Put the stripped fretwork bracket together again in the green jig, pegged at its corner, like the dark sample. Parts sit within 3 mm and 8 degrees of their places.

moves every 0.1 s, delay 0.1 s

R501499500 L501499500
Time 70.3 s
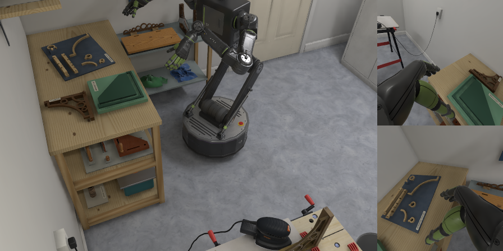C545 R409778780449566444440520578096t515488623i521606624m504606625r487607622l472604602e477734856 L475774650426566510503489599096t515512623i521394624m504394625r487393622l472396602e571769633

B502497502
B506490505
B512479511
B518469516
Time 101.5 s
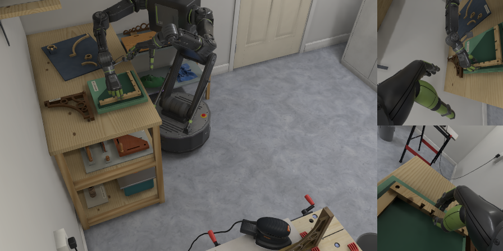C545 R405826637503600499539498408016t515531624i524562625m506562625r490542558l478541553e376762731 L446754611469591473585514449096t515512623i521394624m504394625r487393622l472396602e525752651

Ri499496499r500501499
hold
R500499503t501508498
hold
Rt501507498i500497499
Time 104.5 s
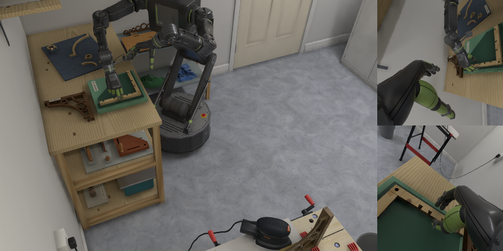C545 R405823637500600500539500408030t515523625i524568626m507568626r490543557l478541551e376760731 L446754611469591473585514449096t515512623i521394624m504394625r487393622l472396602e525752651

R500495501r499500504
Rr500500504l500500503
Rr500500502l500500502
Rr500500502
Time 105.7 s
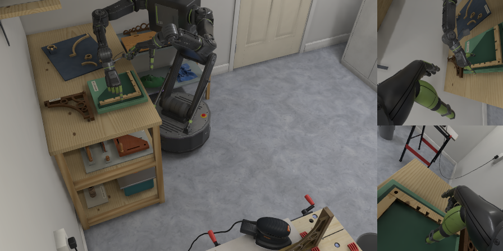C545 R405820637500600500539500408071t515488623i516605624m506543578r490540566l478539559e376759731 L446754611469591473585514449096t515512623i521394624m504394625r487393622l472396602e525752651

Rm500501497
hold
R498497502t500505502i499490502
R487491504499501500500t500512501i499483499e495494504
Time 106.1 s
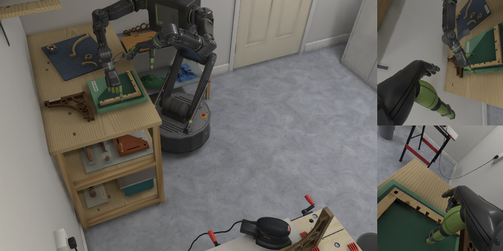C545 R405820637500600500539500408072t515488623i516605624m506543574r490540566l478539559e376759731 L446754611469591473585514449096t515512623i521394624m504394625r487393622l472396602e525752651

R473484507498502500500i499484497
R459483510496502501500t500512501i500488491
R451486513493503502500t500507499i501488484
R448490516490504503500t500503498i501489487
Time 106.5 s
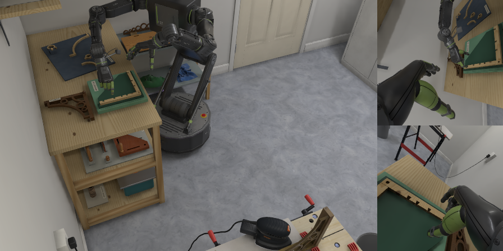C545 R392814639499600495537496407047t515502625i515585619m506543574r490540566l478539559e371756736 L446754611469591473585514449096t515512623i521394624m504394625r487393622l472396602e525752651

R448491518488504504500t501505493i502490491e475502535
R449492520487504506500t501510486i502491498e478500538
R450492521486505508500t501511483i501494499e480501539
R452493523486505508500t500510487i500495500e483503539
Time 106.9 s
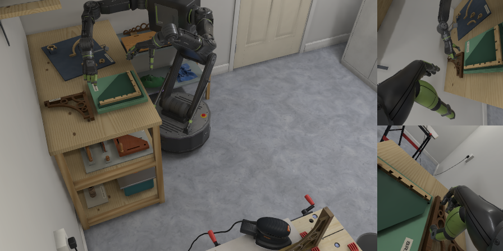C545 R369811647491597478532482407031t516511616i517571608m506543574r490540566l478539559e361756752 L445753611469591473585514449096t515512623i521394624m504394625r487393622l472396602e525752651

R452493525486506508500t501510494e485502538
R453494526488507508500t501510498
R454494527491507507500t500503499i501494498m500500499r500500499
R455496528495507505500t500499500i500499500m500500499r500500501
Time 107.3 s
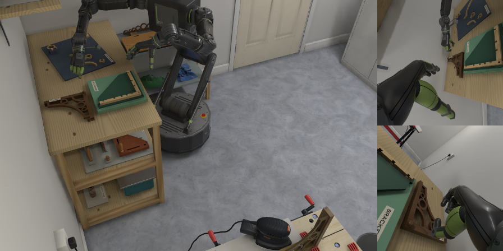C545 R347808657476589461526467409017t517523606i517568608m506543574r490540566l478539559e354757769 L445753611469591472585514449096t515512623i521394624m504394625r487393622l472396602e525752651

R456495529497508503500t500502500m500501500
R457496532499509501500m500500501r500500501
R458497534500509501500t500502499i500499499e498497525
R459497536499509501500t500502500i500501500
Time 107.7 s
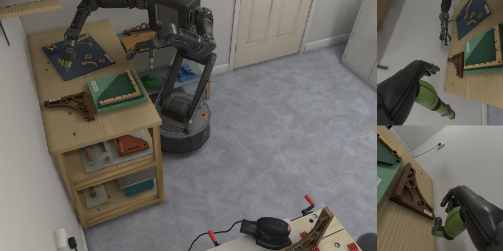C545 R328807670468587461516465408015t517525606i517567608m506544574r490540567l478539559e352759782 L445754611469591473585514449096t515512623i521394624m504394625r487393622l472396602e525752651

R462497537499510500500
R464500539500511500500
R465500541499511500500
R467501543499511500500
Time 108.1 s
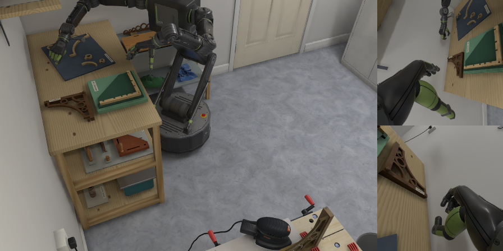C545 R311807686462586466502464407014t517526606i517568608m506543575r490540567l478539559e352758793 L445753611469591472585514449096t515512623i521394624m504394625r487393622l472396602e525752651

R469501544499511499500
R471502544501512497500
R472503546502512494500
R474503546503512491500
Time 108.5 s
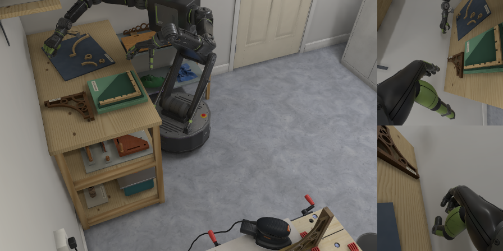C545 R297808706460587472485464408014t517527606i517568608m506543575r490540567l478539559e354759805 L445753611469591472585514449096t515512623i521394624m504394625r487393622l472396602e525752651

R476503547505513489500
R479504545505512487500
R481504545505512486500
R482504546505512487500
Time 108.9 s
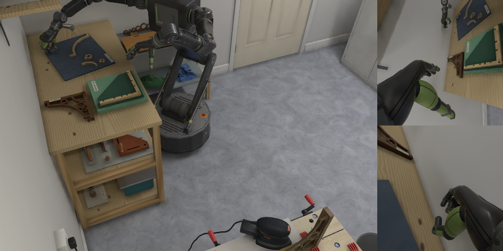C545 R287811726473595484463474411014t517527606i517568608m506543575r490540567l478539559e356759812 L445753611469591472585514449096t515512623i521394624m504394625r487393622l472396602e525752651

R484504547504513487500
R485507549503514488500
R486511550502514489500
R489518548502513492500
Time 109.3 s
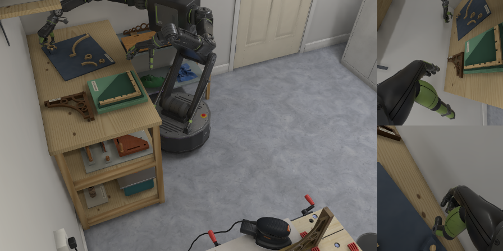C545 R280814747489599492442487419014t517527606i517568608m506543575r490540567l478539559e357758816 L445753611469591472585514449096t515512623i521394624m504394625r487393622l472396602e525752651

R492525544501511495500
R495529532501508498500
R498528519500505500500
R500517507
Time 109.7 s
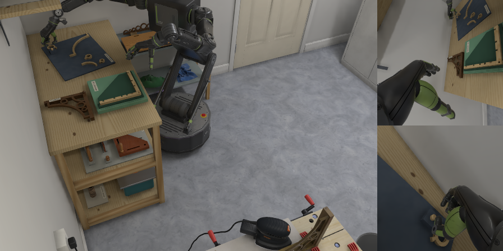C545 R277826764495600495431493428014t517527606i517568608m506543575r490540567l478539559e359760819 L445753611469591472585514449096t515512623i521394624m504394625r487393622l472396602e525752651

hold
R501499500
hold
hold
R502498500
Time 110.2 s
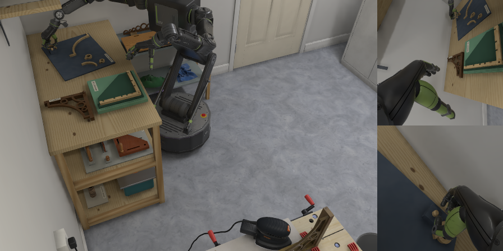C545 R277829765495600494430492429014t517527606i517568608m506543575r490540567l478539559e359760819 L445753611469591472585514449096t515512623i521394624m504394625r487393622l472396602e525752651

hold
R501500500
R500504501501501500500
R500507501
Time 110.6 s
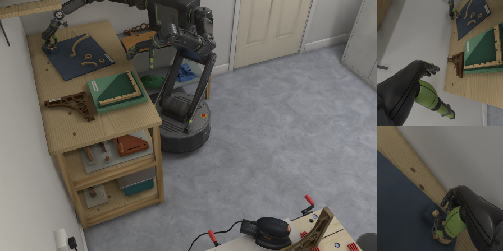C545 R276830765495600495430492429014t517527606i517568608m506543575r490540567l478539559e359760819 L445753611469591472585514449096t515512623i521394624m504394625r487393622l472396602e525752651

R501508501
R501507500
R502506500
R502503500
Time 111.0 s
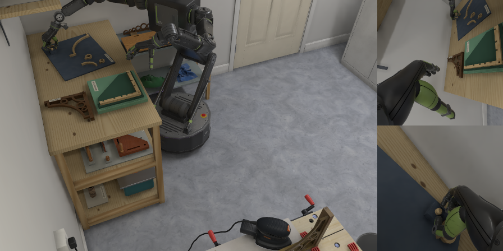C545 R276834765495600495429493430014t517527606i517568608m506543575r490540567l478539559e358762817 L445753611469591472585514449096t515512623i521394624m504394625r487393622l472396602e525752651

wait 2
R501500500t501499500
hold
Rt501499501
Rt501504501i501495500
Ri500495500
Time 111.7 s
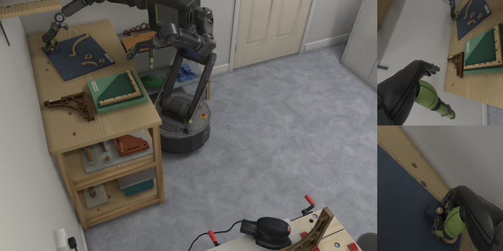C545 R276834765495600495429493430014t517527606i517568608m506543575r490540567l478539559e358762817 L445753611469591472585514449096t515512623i521394624m504394625r487393622l472396602e525752651

Ri500495500
Rt500503500i500495500
Ri501495500
Rt500498500i501495500
